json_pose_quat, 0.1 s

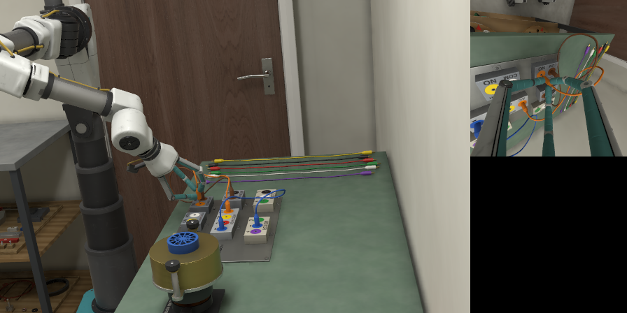R 356 -393 68, 41 52 -75, 46 59 66, 10, tips 0 -15 200, 10 4 198, -8 4 198. Base. Camera 516 -1955 664, -3 95 -31, 99 0 -11
{"arm": {"position": [0.356, -0.393, 0.068], "rotation": [0.117, 0.304, 0.885, 0.333], "gripper": 0.010, "thumb": [0.000, -0.015, 0.200], "index": [0.010, 0.004, 0.198], "middle": [-0.008, 0.004, 0.198]}, "base": [0.000, 0.000, 0.000]}

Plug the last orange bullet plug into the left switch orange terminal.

{"arm": {"position": [0.358, -0.393, 0.063], "rotation": [0.113, 0.306, 0.885, 0.333], "gripper": 0.000, "index": [0.002, 0.004, 0.196], "middle": [0.000, 0.003, 0.195]}}
